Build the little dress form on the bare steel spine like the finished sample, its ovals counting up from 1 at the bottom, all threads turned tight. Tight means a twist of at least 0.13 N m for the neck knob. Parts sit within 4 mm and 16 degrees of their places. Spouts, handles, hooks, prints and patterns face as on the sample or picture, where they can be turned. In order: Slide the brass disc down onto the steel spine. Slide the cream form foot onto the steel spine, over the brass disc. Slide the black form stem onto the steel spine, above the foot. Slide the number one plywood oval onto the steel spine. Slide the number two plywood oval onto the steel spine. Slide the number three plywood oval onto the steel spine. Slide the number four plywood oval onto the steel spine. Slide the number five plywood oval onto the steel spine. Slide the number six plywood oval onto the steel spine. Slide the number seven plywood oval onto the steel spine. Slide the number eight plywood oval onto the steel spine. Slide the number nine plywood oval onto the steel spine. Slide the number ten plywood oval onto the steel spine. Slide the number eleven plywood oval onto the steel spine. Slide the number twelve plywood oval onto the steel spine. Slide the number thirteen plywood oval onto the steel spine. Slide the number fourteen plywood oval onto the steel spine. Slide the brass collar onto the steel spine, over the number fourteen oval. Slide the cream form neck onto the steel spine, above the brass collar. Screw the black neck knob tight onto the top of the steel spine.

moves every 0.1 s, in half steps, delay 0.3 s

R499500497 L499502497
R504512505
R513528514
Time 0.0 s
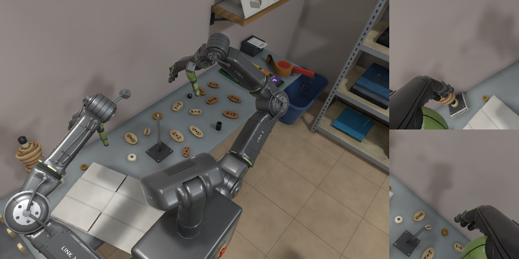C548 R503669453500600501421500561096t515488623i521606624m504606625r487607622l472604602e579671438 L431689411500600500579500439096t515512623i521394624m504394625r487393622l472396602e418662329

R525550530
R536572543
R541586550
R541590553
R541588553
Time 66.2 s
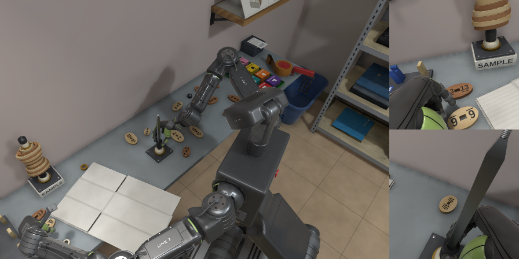C548 R478761465474592472427500568022t516529624i524566625m507566625r490543556l478542551e550686519 L381771368515593534591500458034t515487624i515420626m507457574r490460566l479461559e467722315

hold
hold
R503500503
R502502501
R502506501
R502510501
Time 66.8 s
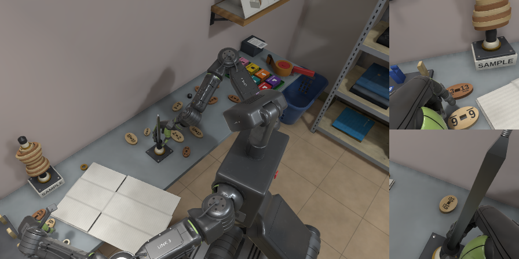C548 R478761465474592472426500568022t516529624i524566625m507566625r490543556l478542551e550686519 L381771368515593534591500458034t515487624i515420626m507457574r490460566l479461559e467722315

R502510501
R502510501
R502512501
R502512501
R503510503
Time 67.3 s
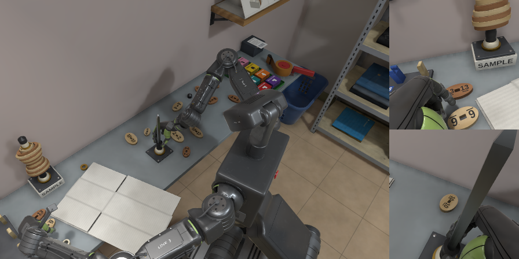C548 R478763465475593472427500568022t515529624i524566625m507566625r490543556l478542551e549687518 L382771368515593534591500458034t515487624i515420626m507457574r490460566l479461559e467722315

R502500501
hold
R502502501
hold
hold
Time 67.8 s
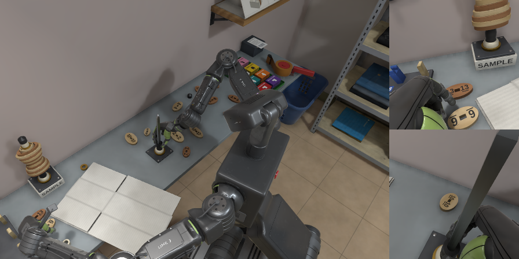C548 R478764465474593472427500568022t515528625i524565625m507566625r490543556l478542551e549687519 L382771368515593534591500458034t515487624i515420626m507457574r490460566l479461559e467722315

hold
R503502503t499507498i500498500m500495499
R505502504t500501500i500499500m500499500
Rt500498500i500502500m500502500
R505500504t500496500i500504500m500504500
R512494510t499491500i500508500m500508500r500499501l500499501
R524484522t499491500i500509500r500499502
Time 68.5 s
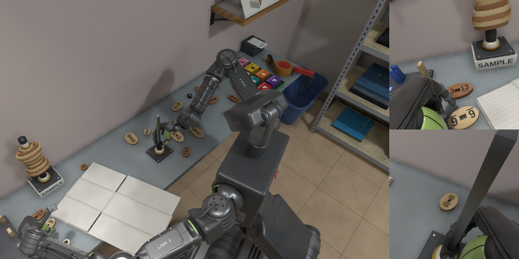C548 R478764466474592472427500568025t516527625i524566625m507567625r490543556l478542551e549687519 L382771368515593534591500458034t515487624i515420626m507457574r490460566l479461559e467722315

R540478540t500494500i500505500r500498506l501498505
R550476553m499502500r500499504l501499504e587486529
R545480546l501499506e577478516
R532488531r500498503e553482507
R516496515r500498503l500499504
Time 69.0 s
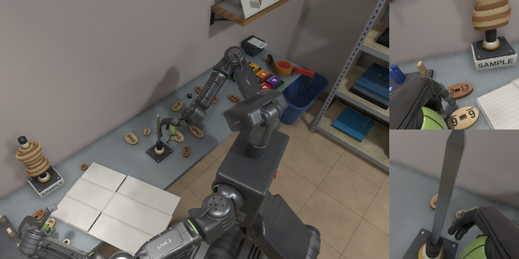C548 R485760472474593472427500568042t515518625i524575625m507575625r490541560l478540554e557686522 L382771368515593534591500458034t515487624i515420626m507457574r490460566l479461559e467722315

Rr500499503l500500502
Rr500500502l500500501
hold
Rr500501501
Rr500501501
hold
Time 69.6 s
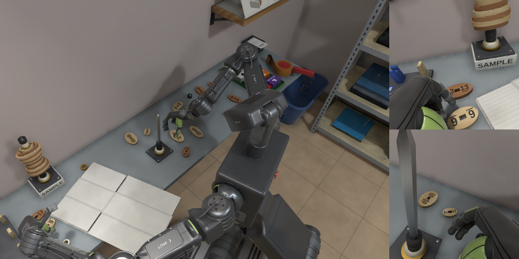C548 R490758478475592472427500568042t515518625i524575625m506575625r490539565l478539559e570683525 L382771368515593534591500458034t515487624i515420626m507457574r490460566l479461559e467722315

R500500500
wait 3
R501502498i500502500m500499500
Rt500493501i498509502m499489495
Rt500483501i496520501m499475479
Rt500474499i495525499m500470459
Rt500476498i494521497m501480459
Ri495512497m501493475
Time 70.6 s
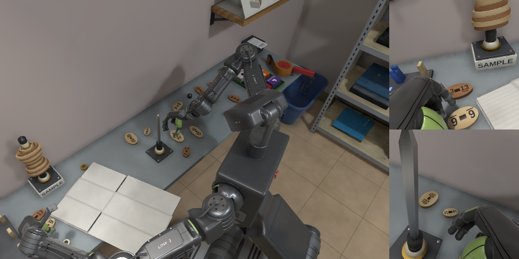C548 R490758478474593472427500568044t515517625i524578626m506573624r490540566l479539559e569683525 L382771368515593534591500458034t515487624i515420626m507457574r490460566l479461559e467722315

Rm501500488
Rm500500495
Rm500500496
R507502511500504500500t500516502i499488502
R517504529500510500500
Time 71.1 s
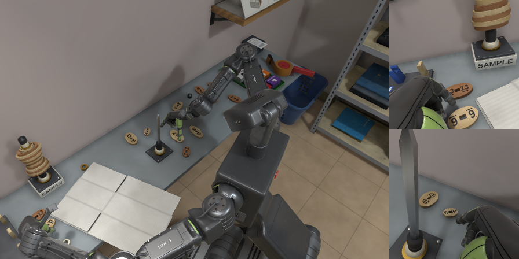C548 R490758478475593472427500568071t515488623i516605624m506544578r490540566l479539559e569683525 L382771368515593534591500458034t515487624i515420626m507457574r490460566l479461559e467722315

R530506555502518501500t500515501i500487501
R543508581502528501500t500509500i500489500e566502510
R551510596500534500500t500499500i500499500
R554512598500536500500t500506500i500493500m500500498r500500499l500500499
R560514597501538498500t500500499i500500499m500500499r500500501l501500500
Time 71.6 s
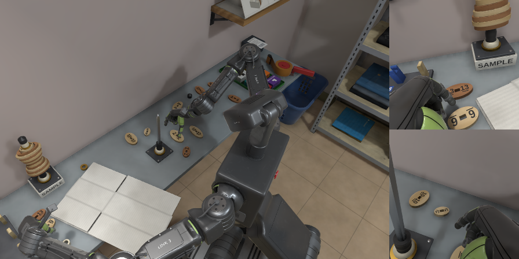C548 R493759484472593474432500573050t515503625i515593626m506544575r490540566l479539559e575685526 L382771368515593534591500458034t515487624i515420626m507457574r490460566l479461559e467722315

R563512594501538498500t500505500i500494500r500500499
R566512590501538498500t500501500i500499500m500500501r500500501l500500501
R572512586501538498500t500503500i500495500
R577512583501538498500t500498500i500501500
R580512580501538498500t500503500i500496500r500500499l500500499
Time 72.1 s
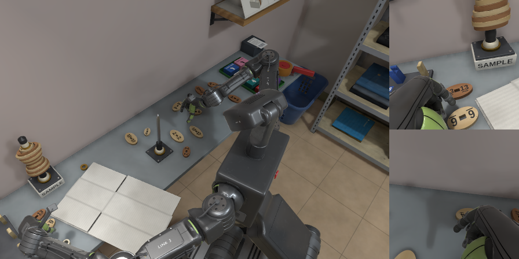C548 R510762514465592486464500593041t515508625i515585625m506544573r490540565l479539559e605697529 L382771368515593534591500458034t515487624i515420626m507457574r490460566l479461559e467722315

R585514576501540498500t500499500i500502500r499500500l501500500e576634456
R589512572501540498500i500501500r499500500e566614448
R594512566501540498500r500500501e555594442
R596512562503538500500e549574439
R599512559503538500500
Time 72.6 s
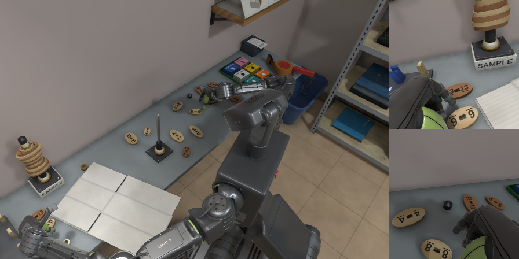C548 R529764534462593498496501600038t515510625i515582626m506544574r490540566l479539559e624724522 L382770368515593534591500458034t515487624i515420626m507457574r490460566l479461559e467722315

R602510555503538497500
R603510550501538498500
R604510546501538498500e530526450
R592510539501532498500e524514460
R567506528501524498500
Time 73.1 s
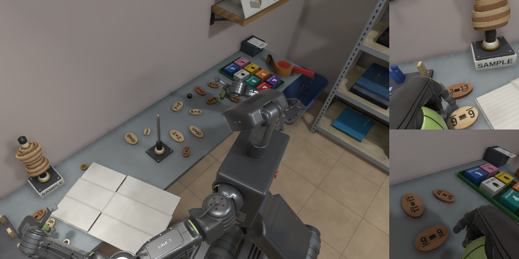C548 R555767551464593512531500595040t515509625i515584626m506544574r490540566l479539560e637745505 L382771368515593534591500458034t515487624i515420626m507457574r490460566l479461559e467722315

R540504517501516498500
R517502508
R503502503
hold
hold
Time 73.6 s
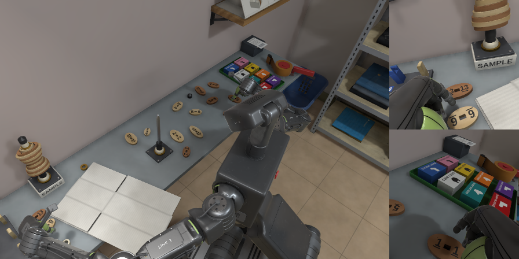C548 R576769560469593520554500584040t515509625i515584626m506544574r490540566l479539560e642750496 L382770368515593534591500458034t515487624i515420626m507457574r490460566l479461559e467722315

hold
hold
R498502499
hold
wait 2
R497516510500502500500
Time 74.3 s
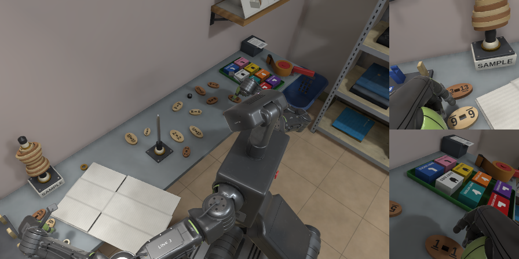C548 R576769561469593521555500584040t515509625i515584626m506544574r490540566l479539560e642750496 L382770368515593534591500458034t515487624i515420626m507457574r490460566l479461559e467722315

R496532517
R497538513500502500500
R498534506t500505500i500495500
R499520502t500511500i500489500
R500510500i500488500
Rt500500499i500499500
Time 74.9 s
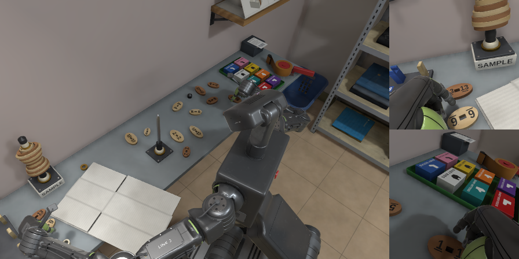C548 R576775563469593521556500583040t515509625i515584626m506544574r490540566l479539560e642751496 L382771368515593534591500458034t515487624i515420626m507457574r490460566l479461559e467722315

Rt500505499i501495499m500500499r500500498l500500499
Rt500509498i501491498m500500497r500500497l500500497
Rt500512499i501488498
Rt500512498m500500497r500500497l501500497
Ri501489498m500500497r500500497l501501497
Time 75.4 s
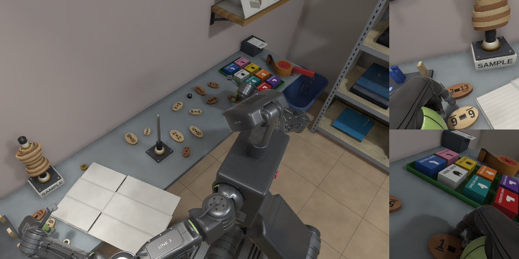C548 R575777563469593521556500583029t516516624i515576626m506544574r490540566l479539560e642751495 L382771368515593534591500458034t515487624i515420626m507457574r490460566l479461559e467722315

R500498500t500512498m500500497
R498482499m500500497r500500497l500500498e499490507
R491460495500498500500m500500497r500500497l500500498e497484516
R464446478500486500500e491482527
R437440460500474500500m500500497r500501497l500501498e484478536
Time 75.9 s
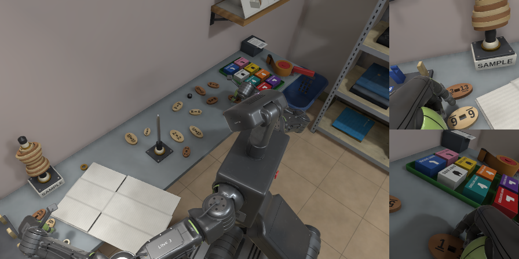C548 R575776563469593521556500583026t515518624i515574625m506544569r490540561l479540555e642751495 L382771368515593534591500458034t515487624i515420626m507457574r490460566l479461559e467722315

R422442450499470502500e478472544
R418448446499468502500m500500497l500501498e473466550
R416452445500468500500
R416452442500468500500m500501498r499501499l500501499
R417452440499466502500
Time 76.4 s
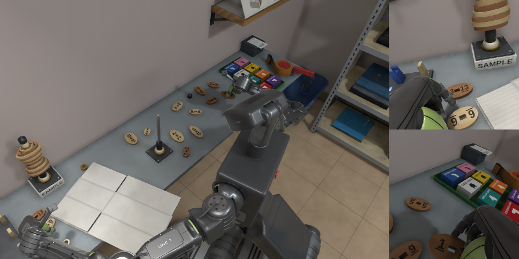C548 R561761554465593515540500592026t515518624i515574625m506544565r490541557l479541552e638746503 L382770368515593534591500458034t515487624i515420626m507457574r490460566l479461559e467722315

R420452440499466502500
R421452439499466502500r500502499
R421450436499466502500
R421450436499466502500
R424450436499468502500
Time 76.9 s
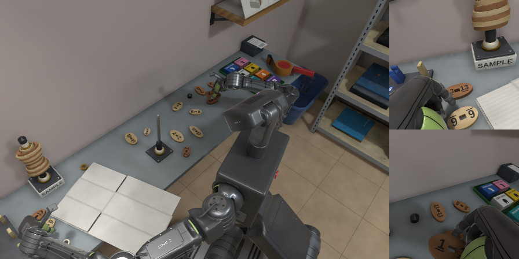C548 R538748537463593504510499600026t515518624i515574625m506545562r490542556l478542551e627731519 L382771368515593534591500458034t515487624i515420626m507457574r490460566l479461559e467722315

R425450434499468502500e443390513
R424450431499466502500e439402505
R426452430499466502500e438410497
R427450428499466502500e438418491
R428448427499466502500e437428485
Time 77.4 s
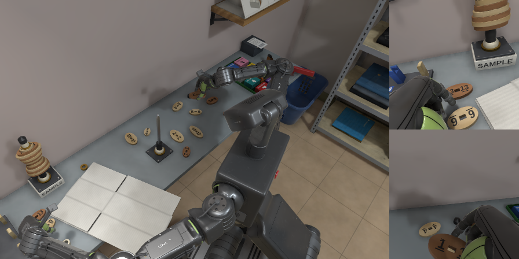C548 R518734518464593493479500598026t515518624i515574625m506545562r490543555l478542551e613700527 L382770368515593534591500458034t515487624i515420626m507457574r490460566l479461559e467722315

R431450426499466502500
R432450425499468502500
R432450425497468503500
R434450423497466503500e439458477
R438452427499468502500e439466477
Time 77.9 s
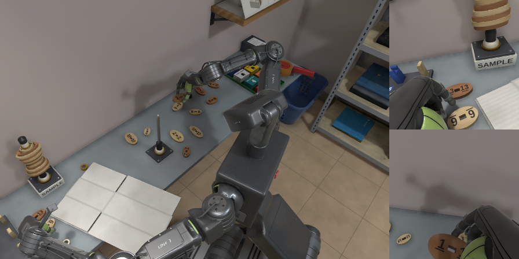C548 R498721498468593482450500587026t515518624i515574625m506545562r490543555l478542551e595678524 L382771368515593534591500458034t515487624i515420626m507457574r490460566l479461559e467722315

R453462441499474502500e451474478
R469476459499482502500e467486486
R485488480
hold
R502500501
